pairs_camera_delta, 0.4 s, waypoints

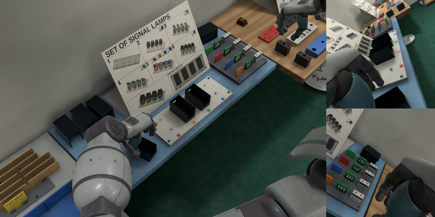R 478 -288 1487, -1 62 78, -70 -56 44, 27, tips 22 34 153, 29 81 154, 6 81 154. L -68 108 1314, 8 52 85, -51 75 -41, 61, tips 21 -17 153, 30 -98 155, 6 -99 155. Base. Camera 1173, 0 -62 -78

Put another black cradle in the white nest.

R: position x=+0 y=+0 z=+0 grip=+1 thumb thumb_x=+0 thumb_y=+0 thumb_z=+0 index index_x=+0 index_y=+0 index_z=+0 middle middle_x=+0 middle_y=+0 middle_z=+0 | L: position x=-1 y=+15 z=+20 rotation rx=+0.0 ry=-0.1 rz=-0.1 grip=+1 thumb thumb_x=+0 thumb_y=+0 thumb_z=+0 index index_x=+0 index_y=+0 index_z=+0 middle middle_x=+0 middle_y=+1 middle_z=+0 | base forward=+0 left=+0 turn_left=+0.0
